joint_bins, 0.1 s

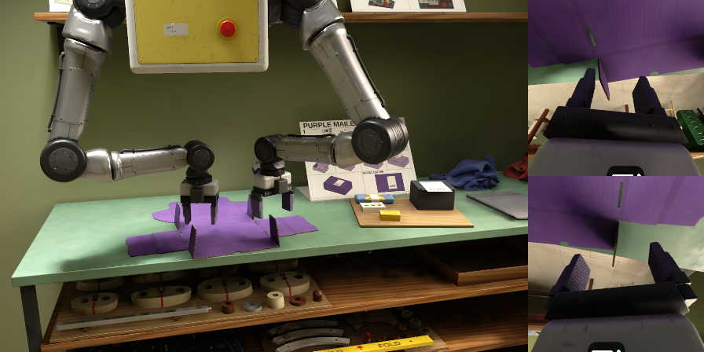R joints -27 29 -39 124 3 -85 12, 128 -166 96, 0 0 -100, 57 -82 0, 94. L joints -13 20 -68 115 -5 -92 64, 84 30 90, 0 0 -100, -9 -100 0, 60. Torso joints 562. Base. Camera -1208 -107 534, 97 -3 -25, -3 -100 -1

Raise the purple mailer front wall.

130 132 125 131 130 128 120 254 135 124 125 124 132 126 116 163 128 128 128 128
